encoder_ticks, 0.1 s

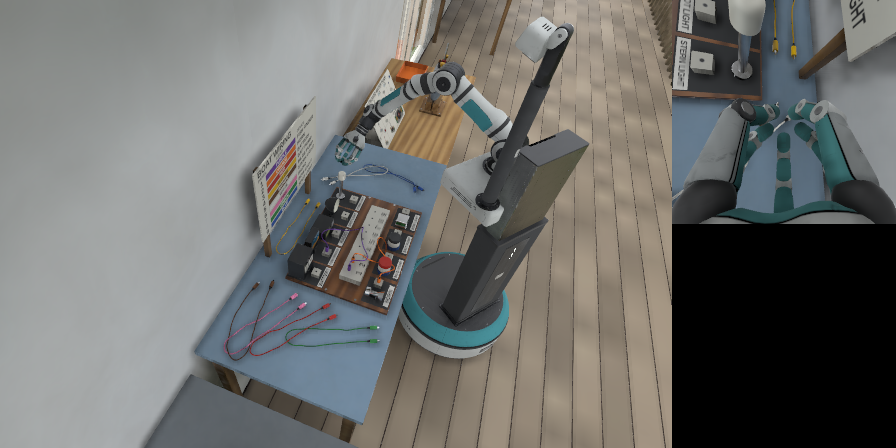R joints -27 53 86 63 49 -11, 563 447 926, -14 68 -72, 97 -7 -25, 28, tips 0 -22 147, 20 -6 147, 13 17 147, -13 17 147, -21 -7 147. Torso joints 734. Base. Camera -696 1257 2196, 55 -35 -76, -49 -87 4
1741,2647,3023,2770,2605,1927,28,0,-22,147,20,-6,147,13,17,147,-13,17,147,-21,-7,147,734,0,0,2048

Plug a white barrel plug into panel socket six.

1751,2717,2988,2818,2600,1828,28,0,-22,147,21,-7,147,13,17,147,-13,17,147,-21,-7,147,734,0,0,2048
